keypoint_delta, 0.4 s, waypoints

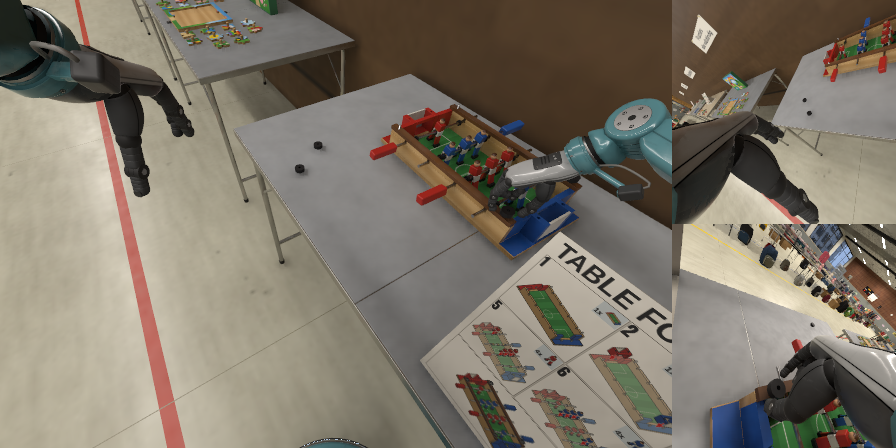R 348 453 409, 0 100 0, -95 0 31, 24, tips 15 20 124, 15 74 125, 6 44 74. L -214 236 305, 0 100 -3, -8 -3 -100, 96, tips 15 12 123, 21 -106 124, 4 -106 125. Base. Camera 554, 0 77 63, 100 0 0

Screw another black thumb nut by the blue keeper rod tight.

R500503500494499500506500497t500505500i500496500m500500499 L500500500 B500500500
